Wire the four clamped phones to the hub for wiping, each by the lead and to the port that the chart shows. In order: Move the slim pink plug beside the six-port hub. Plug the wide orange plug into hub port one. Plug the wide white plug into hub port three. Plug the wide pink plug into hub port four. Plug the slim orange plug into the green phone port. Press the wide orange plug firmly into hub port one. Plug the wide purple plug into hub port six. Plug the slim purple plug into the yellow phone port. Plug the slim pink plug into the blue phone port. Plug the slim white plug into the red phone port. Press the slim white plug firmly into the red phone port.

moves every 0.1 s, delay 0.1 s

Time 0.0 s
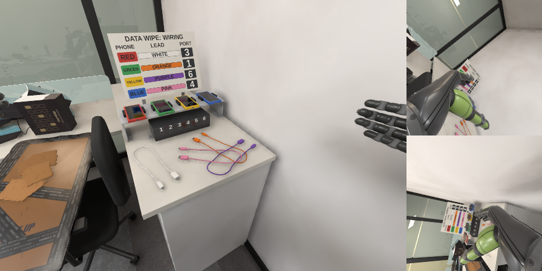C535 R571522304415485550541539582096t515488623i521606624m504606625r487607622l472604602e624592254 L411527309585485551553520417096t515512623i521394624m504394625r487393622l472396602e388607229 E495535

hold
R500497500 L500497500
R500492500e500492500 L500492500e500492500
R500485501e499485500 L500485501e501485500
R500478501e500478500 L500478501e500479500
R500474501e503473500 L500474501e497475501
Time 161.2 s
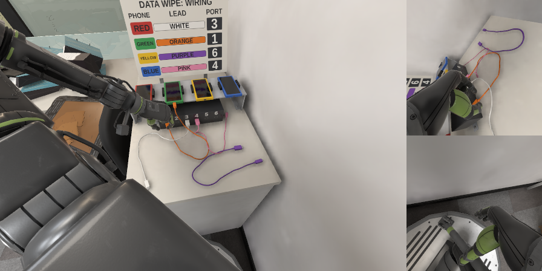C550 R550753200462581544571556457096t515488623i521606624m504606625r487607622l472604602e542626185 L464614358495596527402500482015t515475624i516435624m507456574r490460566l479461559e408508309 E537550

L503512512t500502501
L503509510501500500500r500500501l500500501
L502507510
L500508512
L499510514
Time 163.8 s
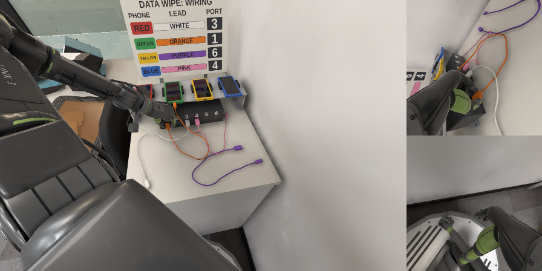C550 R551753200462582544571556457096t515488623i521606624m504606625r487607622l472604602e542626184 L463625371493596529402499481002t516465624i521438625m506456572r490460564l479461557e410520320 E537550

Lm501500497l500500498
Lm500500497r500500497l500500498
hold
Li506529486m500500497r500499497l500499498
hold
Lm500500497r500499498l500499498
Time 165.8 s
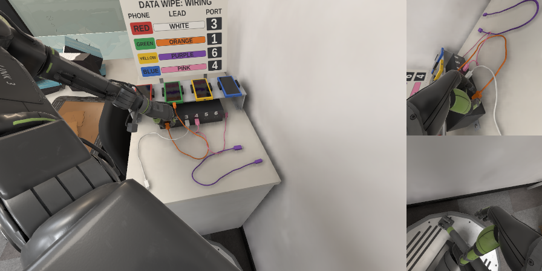C550 R550753200462581544571556457096t515488623i521606624m504606625r487607622l472604602e542626185 L462625371494596528402499482002t515464624i515437624m507455562r490458556l478458551e410520320 E537550

L498499504
hold
hold
L498500505
hold
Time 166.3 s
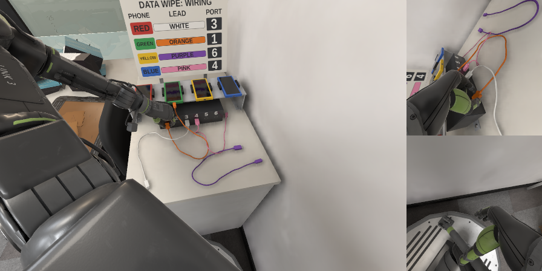C550 R550753200462581544571556457096t515488623i521606624m504606625r487607622l472604602e542626185 L462625371494596528402499482002t515464624i515437624m507455562r490458556l478458551e410520320 E537550

L498500505
L498500506
hold
L497500506
hold
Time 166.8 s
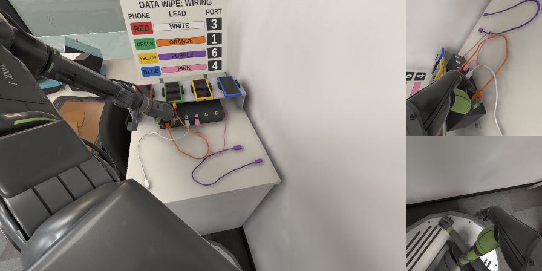C550 R550753200462581544571556457096t515488623i521606624m504606625r487607622l472604602e542626185 L462625372495596528402500482002t517464624i515437624m507455562r490458556l478458551e410520321 E537550

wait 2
L498500504t502469484i506531485r500499500
L498500503
L497500502
L497501501
L497501501
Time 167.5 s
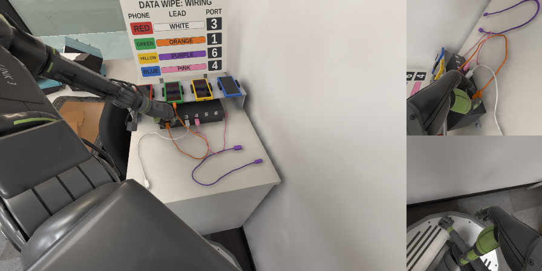C550 R550753200462581544571556457096t515488623i521606624m504606625r487607622l472604602e542626185 L462625372494596528402499482002t516463623i516437624m507455562r490457556l478458551e410520320 E537550

L497500501
L497500502
L497500502
L497500502
hold
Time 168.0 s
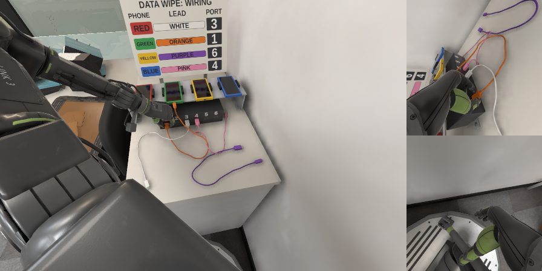C550 R550753200462581544571556457096t515488623i521606624m504606625r487607622l472604602e542626185 L461625371495596528402500482002t514463623i516437624m507455562r490457556l478458551e409520320 E537550

hold
hold
hold
hold
L497500503
hold
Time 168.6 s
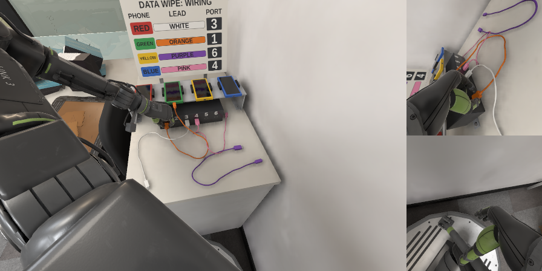C550 R550753200462581544571556457096t515488623i521606624m504606625r487607622l472604602e542626185 L461625371495596528402500482002t514463623i516437624m507455562r490457556l478458551e409520319 E537550

L497500504
hold
L497500505t507470485
hold
L497500506
hold
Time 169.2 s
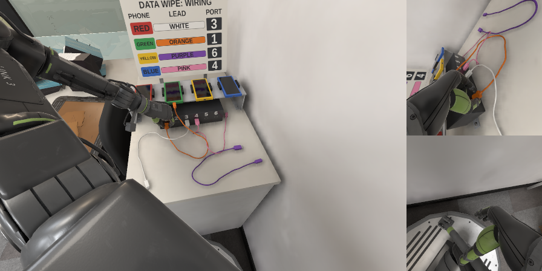C550 R550753200462581544571556457096t515488623i521606624m504606625r487607622l472604602e542626185 L461625371495596528402500483002t515463623i517437624m507455562r490457556l478458551e409520320 E537550

L496500506
hold
L496501506
L496501506
L495501507
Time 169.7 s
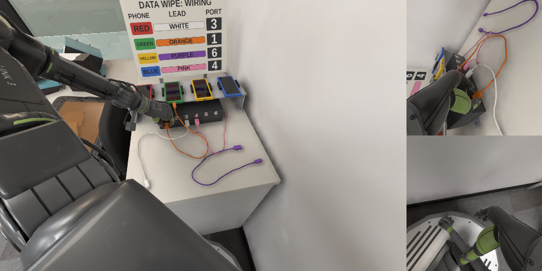C550 R550753200462581544571556457096t515488623i521606624m504606625r487607622l472604602e542626185 L461625372495596528402500483002t516463623i517437624m507455562r490457556l478458551e409520320 E537550

hold
L495500507
hold
L495501508
L495501508
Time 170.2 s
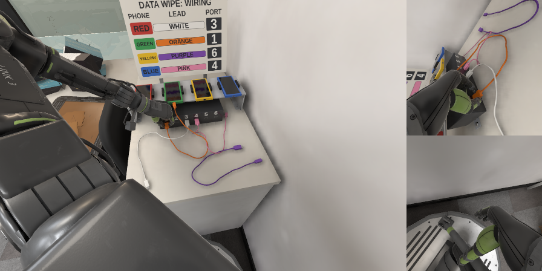C550 R550753200462581544571556457096t515488623i521606624m504606625r487607622l472604602e542626185 L461625372495596528401500483002t517463623i517437625m507455562r490457556l478458551e409520320 E537550

L495501508
hold
L495501509
Lt501470485
L495500509
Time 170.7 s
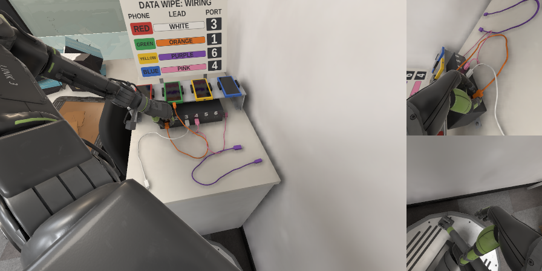C550 R550753201462581544571556457096t515488623i521606624m504606625r487607622l472604602e542626185 L461625373495596528401500483002t519463623i517437625m507455562r490457556l478458551e410520321 E537550

hold
L495501510
hold
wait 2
L495501507
Lt499471485
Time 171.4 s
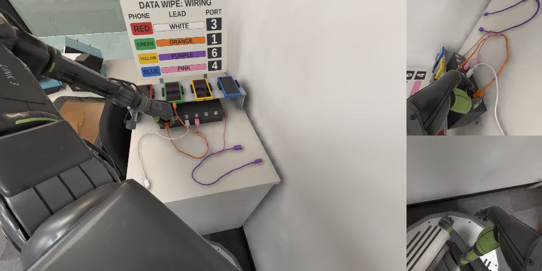C550 R550753201462581544571556457096t515488623i521606624m504606625r487607622l472604602e542626186 L461625373495596527401500483002t519463623i517437625m507455562r490457556l478458551e410520322 E537550

hold
L495500507
hold
hold
L496500505t498472486i505533484
L497500504
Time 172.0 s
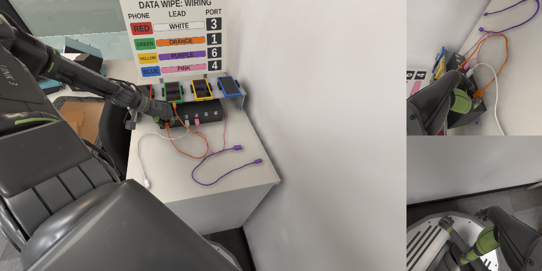C550 R550753201462581544571556457096t515488623i521606624m504606625r487607622l472604602e542626185 L461625373495596528401500483002t519462623i516436625m507455562r490457556l478458551e410520321 E537550

L497500503
L498500502
hold
hold
L498500502t499478490i504526489
L498500501t499492497i501509497
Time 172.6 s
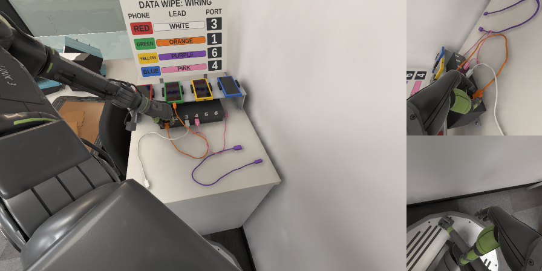C550 R550753200462581544571556457096t515488623i521606624m504606625r487607622l472604602e542626185 L461625372495596528402500482002t517462623i516436625m507455562r490457556l478458551e410520320 E537550

Lt500501500i500499500
Lt501503500i501497500
Lt500505500i500496500
Lt499514501i500492500m500501505r500502503l500502504
Lt498512501i499492500m500501506r500501503l500501503
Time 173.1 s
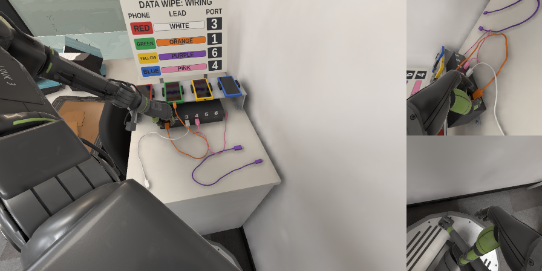C550 R550753200462582544571556457096t515488623i521606624m504606625r487607622l472604602e542626185 L460625372494596529402499482008t517466623i516431625m507455563r490457556l478458551e410520320 E537550

Lm500499507r500502506l501502506
L501499498i500502500m500500506r500501504
Lm500500505l500500503
Lm500501504r500500502l500500502
L501499499r500500502
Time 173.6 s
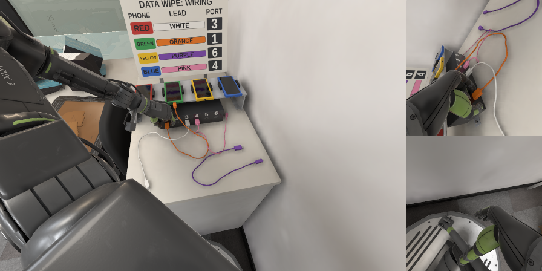C550 R550753200462581544571556457096t515488623i521606624m504606625r487607622l472604602e542626185 L460625372494596528402499482020t515477624i515427625m507456572r490459562l478460557e410520319 E537550

Lt500501500r500500502
Lr500500502l501500501
Lr500500502l501500501
hold
Le495504497
L500499500
Le494505497
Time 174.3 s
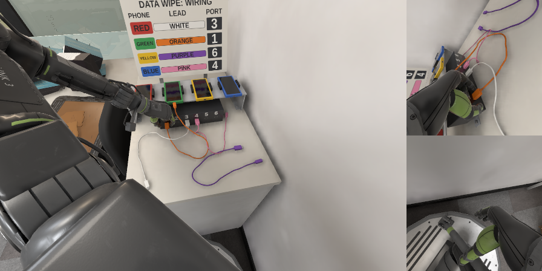C550 R550752200462581544571556457096t515488623i521606624m504606625r487607622l472604602e542626184 L460625372494596529402499482021t515478624i515428625m507456574r490459566l479461559e408521319 E537550

hold
Le494506497
hold
Le495505497
Le494506496
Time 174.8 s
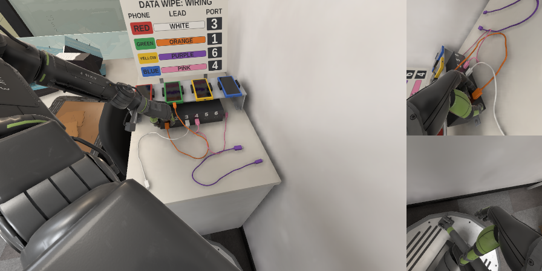C550 R550753200462582544571556457096t515488623i521606624m504606625r487607622l472604602e542626185 L460625372494596528402499482021t515478624i515428625m507456574r490459566l479461559e406523317 E537550

Le493508496
L500499500
Le495506497
Le493509496
Le493507495
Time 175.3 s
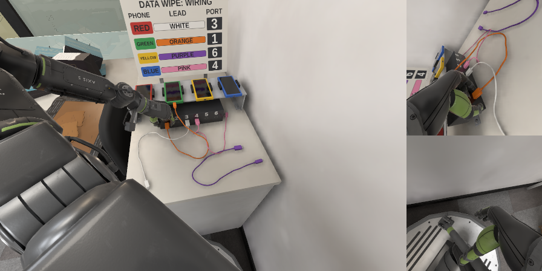C550 R550753200462581544571556457096t515488623i521606624m504606625r487607622l472604602e542626185 L460625372494596528402499482021t515478624i515428625m507456574r490459566l479461559e402527315 E537550

L500499500e493508495
L500499499e493509495
Le493509495
Li500502500e493510495
L500499500e493509494
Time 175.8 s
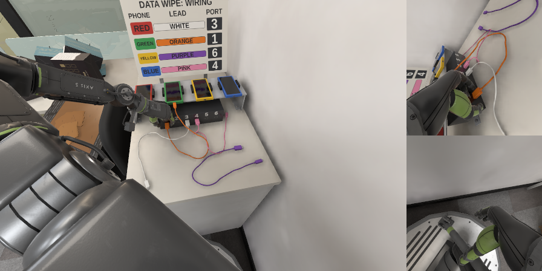C550 R551753200462581544571556457096t515488623i521606624m504606625r487607622l472604602e543626185 L460625372494596528402499482021t515478624i515427625m507456574r490459566l479461559e399532313 E537550

L500499500500499501500i499502500e494510495
L500498499e494508494
L501491491i500503500e495497492
L502483482i500504500e496483488
L508472471e500466485
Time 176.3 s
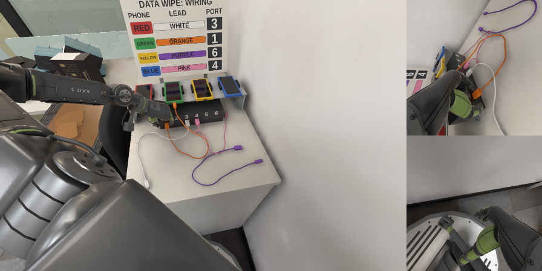C550 R551753200462582544571556457096t515488623i521606624m504606625r487607622l472604602e543626185 L461621368493596528402499481020t515478624i515429625m507456574r490459566l479461559e396531308 E537550

L516465463500501500500i500501500e506457484
L527464463500509500500i500499500e502472485
L536468467499518500500
L544474475499525500500i500499500
L549481481499530500500
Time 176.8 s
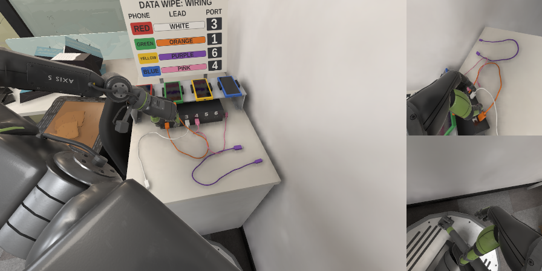C550 R550753200462581544571556457096t515488623i521606624m504606625r487607622l472604602e542626185 L473605352498596529400498499020t515478624i515429625m507456574r490459566l479461559e397519303 E537550

L550488488499531500500e503559533
L548493493500531499500
L547497497500530499500e527586542
L546501499500529500500
L547506501500530500500
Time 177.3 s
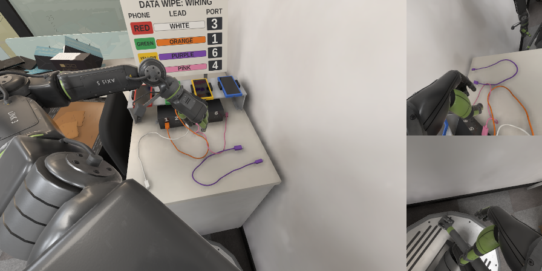C550 R551753200462582544571556457096t515488623i521606624m504606625r487607622l472604602e542626185 L500601346515596525416499554020t515478624i515429625m507456574r490459566l479461559e403552319 E537550

L547511502499531500500
L548516503499531500500
L547521504500531500500
L543530504500530500500
L538539504500527500500
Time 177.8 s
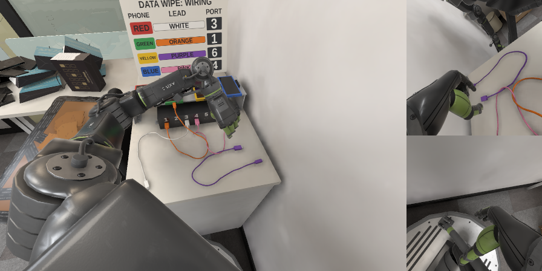C550 R550753200462582544571556457096t515488623i521606624m504606625r487607622l472604602e542626185 L527612348527596510465500594020t515478624i515429625m507456574r490459566l479461559e443581337 E537550

L527539503501517500500
L513533501501507499500
L503520500
L500507499
hold
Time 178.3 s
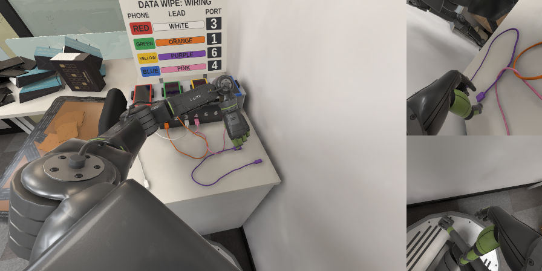C550 R550753200462581544571556457096t515488623i521606624m504606625r487607622l472604602e542626185 L535626349529596506480499598020t515478624i515429625m507456574r490459566l479461559e454586336 E537550

hold
hold
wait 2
L499499500
hold
hold
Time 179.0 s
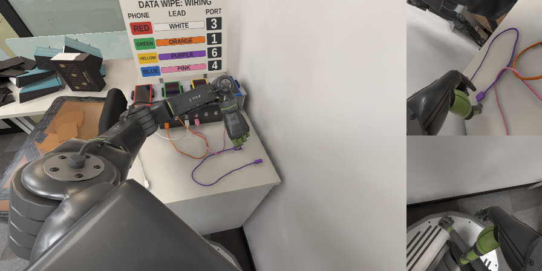C550 R550753200462581544571556457096t515488623i521606624m504606625r487607622l472604602e542626185 L535626349529596507480499598020t515478624i515429625m507456574r490459566l479461559e454586336 E537550

L501500498500500501500
L503502497500501501500
L504504497500501501500
L503506497500501502500
L502508497
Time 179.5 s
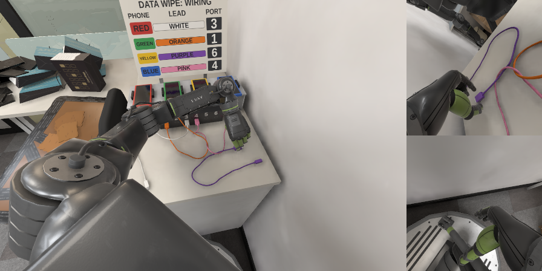C550 R550753200462581544571556457096t515488623i521606624m504606625r487607622l472604602e542626185 L536628348527596506481499598020t515478624i515429625m507456574r490459566l479461559e456586336 E537550

L501509498
L500508499
L500506499
L500503499
hold
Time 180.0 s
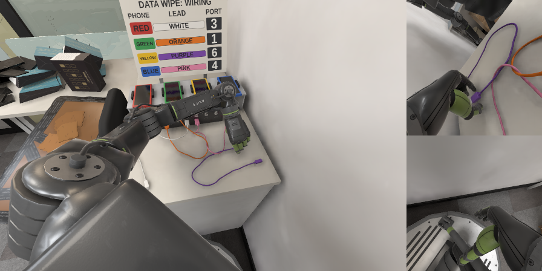C550 R550753200462581544571556457096t515488623i521606624m504606625r487607622l472604602e542626185 L536632348526596506482499598020t515478624i515429625m507456574r490459566l479461559e457587336 E537550

Li500499500
hold
L500501500t500496500i500504500
L501502500
L502503500
Lt500496500i500505500
Li500505500
Lt500497500
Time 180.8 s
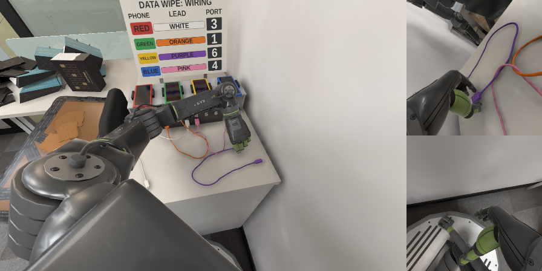C550 R550753200462581544571556457096t515488623i521606624m504606625r487607622l472604602e542626185 L537632348527596506482499598013t515473624i515433626m507456574r490459566l479461559e457587336 E537550

Lt500497500i501506500
Lt500497501i501507500
Lt500497500
Lt499496500i501508499
Lt499495500i501509499
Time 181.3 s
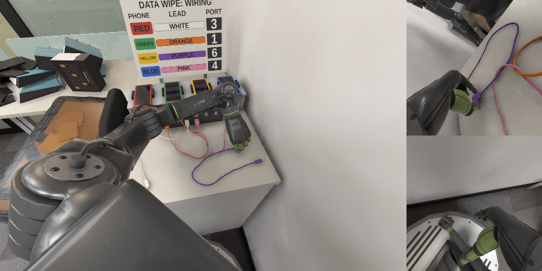C550 R550753200462581544571556457096t515488623i521606624m504606625r487607622l472604602e542626185 L537632348527596506482499598008t515469625i515436626m507456574r490459566l479461559e457587336 E537550

Li501509499
Lt501494498i502510497
Lt502480492i504523490m500500498r500500498l500500498
Lt504468485i507534482m500500497r500500497
L499504501t505465483i508535481l501500497
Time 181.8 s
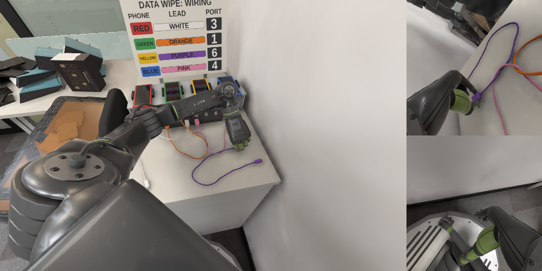C550 R550753200462581544571556457096t515488623i521606624m504606625r487607622l472604602e542626185 L537632348527596506482499598004t515467624i515440626m507456572r490459564l479461558e457587336 E537550

L499504501m500500497r500500497
Lm500500497r500500497l501499498
Li507535481m500500497l500500498
L499503501t504468484i507534482m500500497r500500497l500500498
L499500501t504470486i506532484m500500497l500500498
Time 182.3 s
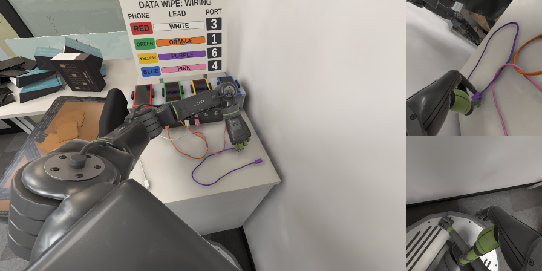C550 R550753200462581544571556457096t515488623i521606624m504606625r487607622l472604602e542626185 L537632348527596506482499598003t515466624i516440626m507456568r490459560l479460555e457587336 E537550

L499494501t504471487i506531485m500500497r500499497l500499498
L498485502t504472488i506530486m500500497l500499498
L497476503500498500500t503479492i504523490m500500497r500499498l500499498
L493475506500489500500t502487496i502515495m500500497r500499498l500499498
L489478510500478499500t501489497i502514496m500499498
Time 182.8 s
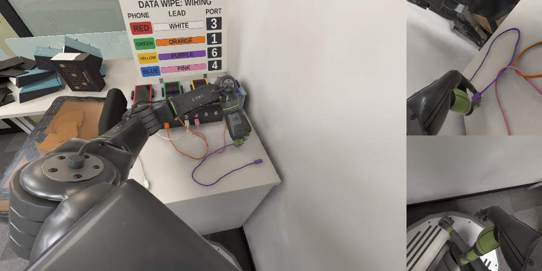C550 R550753200462581544571556457096t515488623i521606624m504606625r487607622l472604602e542626184 L536625349526596507478499598004t515466624i515440626m507456564r490459557l478459552e456585337 E537550

L487484512500473499500l500499499
L488489513501472500500r499499499
L489494513501472500500t502487496i502513496
L489497513501472499500
L489498513501472499500
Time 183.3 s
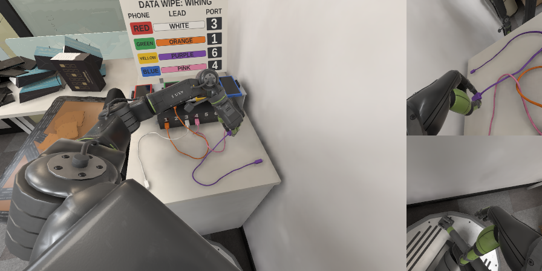C550 R550753200462581544571556457096t515488623i521606624m504606625r487607622l472604602e542626184 L529619357520596520433499574005t515468624i515440626m507455562r490457556l478458550e441583335 E537550

L489499513500472499500
L490501514500472500500
L490502515501472500500
L490503515501472500500
L490503516501472500500
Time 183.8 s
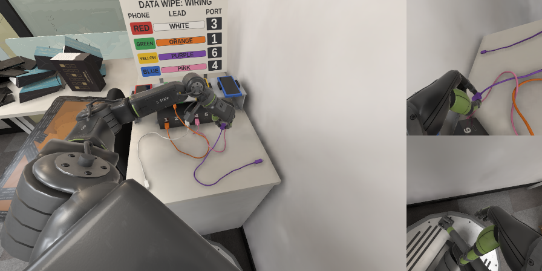C550 R550753200462582544571556457096t515488623i521606624m504606625r487607622l472604602e542626185 L522620366508596528405499530005t516468624i515440626m507455562r489457556l478458550e429580332 E537550

L491504518501472500500
L491506518501473500500t501485495i502514495
L493506517501479500500
L495505515501486500500t502483494i503517494
L498503509501493500500t502485495i503515495
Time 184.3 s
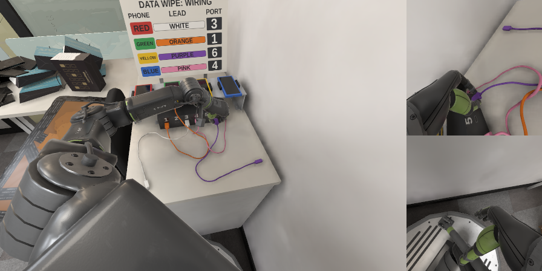C550 R550753200462582544571556457096t515488623i521606624m504606625r487607622l472604602e542626185 L517623375495595530401499485005t515467624i515440626m507455562r489457556l478458550e426581330 E537550

Lt501487496i502513495
hold
hold
Lt502488496i502513496
hold
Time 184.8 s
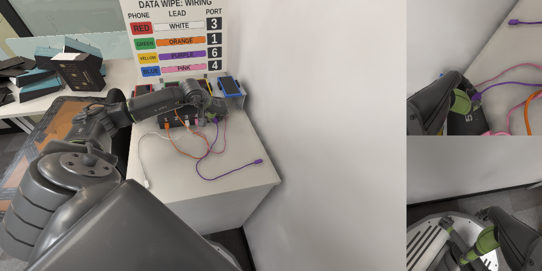C550 R550753200462581544571556457096t515488623i521606624m504606625r487607622l472604602e542626185 L517624377494595530402499481005t515467624i515440626m507455562r489457556l478458550e426582330 E537550

L501499499
hold
hold
L504499498500501501500
L506498498501503501500
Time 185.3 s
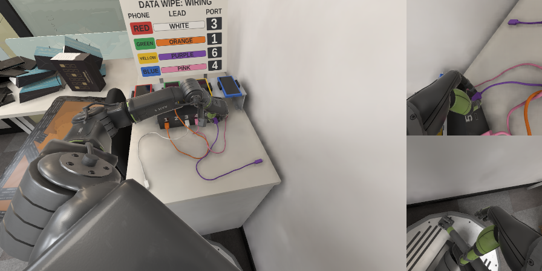C550 R550753200462582544571556457096t515488623i521606624m504606625r487607622l472604602e542626185 L517624377493595531402499482005t516467624i515439626m507455562r489457556l478458550e426582330 E537550

L506498499501503501500
L504499499
L502499498500501500500
L501499499
hold
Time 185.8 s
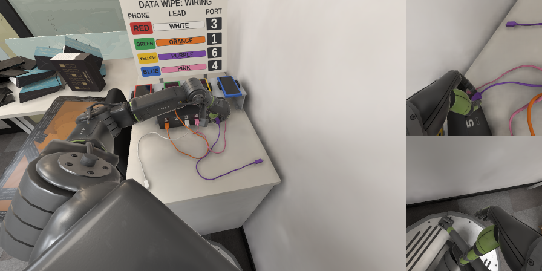C550 R550753200462581544571556457096t515488623i521606624m504606625r487607622l472604602e542626185 L519623376494595532401498485005t516467624i515439626m507455562r489457556l478458550e428582330 E537550

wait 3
L500500500501500500500
L500501500502500500500
L500501500
L500500501
L501500501
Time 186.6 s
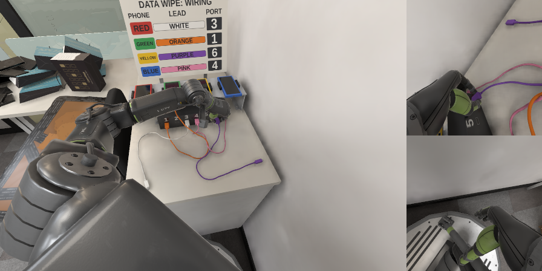C550 R550753200462582544571556457096t515488623i521606624m504606625r487607622l472604602e542626185 L519624377494594533401499485005t516467624i515439626m507455562r489457556l478458550e428582330 E537550

L501500500
L501500500
L500500501
L501500501
L501500501
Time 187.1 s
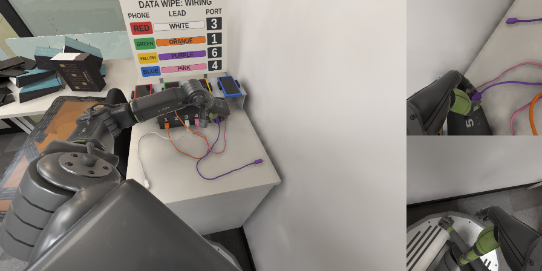C550 R550753200462582544571556457096t515488623i521606624m504606625r487607622l472604602e542626185 L519625378494594533401499485005t516467624i515439626m507455562r489457556l478458550e428583330 E537550

L501500500
L501500500
L501500500
L500500501t500488497
L500500501
